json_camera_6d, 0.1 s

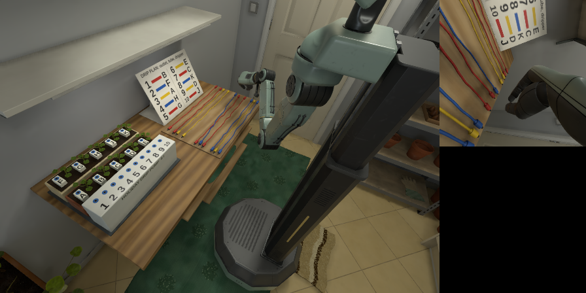R 167 -378 1365, 15 13 98, -87 -46 19, 0, tips 20 43 149, 22 68 151, 8 53 89, -13 48 80. Base. Camera 1613, 9 -69 -72
{"arm": {"position": [0.167, -0.378, 1.365], "rotation": [-0.475, 0.879, -0.049, -0.868, -0.459, 0.192], "gripper": 0.000, "thumb": [0.020, 0.043, 0.149], "index": [0.022, 0.068, 0.151], "middle": [0.008, 0.053, 0.089], "ring": [-0.013, 0.048, 0.080]}, "base": [0.000, 0.000, 0.000]}

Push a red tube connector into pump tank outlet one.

{"arm": {"position": [0.167, -0.378, 1.365], "rotation": [-0.475, 0.878, -0.049, -0.868, -0.459, 0.192], "gripper": 0.000, "thumb": [0.020, 0.045, 0.149], "index": [0.021, 0.068, 0.150], "middle": [0.008, 0.052, 0.089], "ring": [-0.014, 0.049, 0.080]}, "base": [0.000, 0.000, 0.000]}
